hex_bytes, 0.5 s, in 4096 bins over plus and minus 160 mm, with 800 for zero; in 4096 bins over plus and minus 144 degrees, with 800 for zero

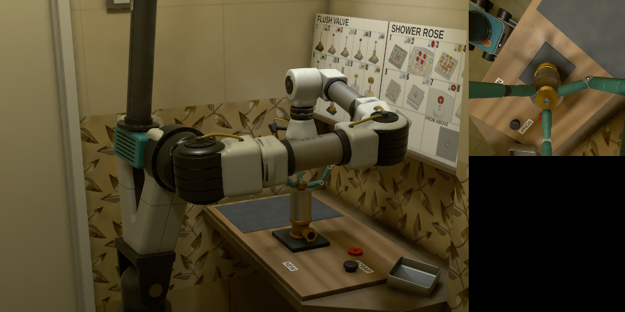R 164 578 1652, 0 100 0, 87 0 50, 36, tips 0 -25 167, 21 12 167, -21 12 168. Camera 727, -1 27 96, 100 2 0

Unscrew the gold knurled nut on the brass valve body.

7F78038008007FBB55CB1800800800800800800800800800
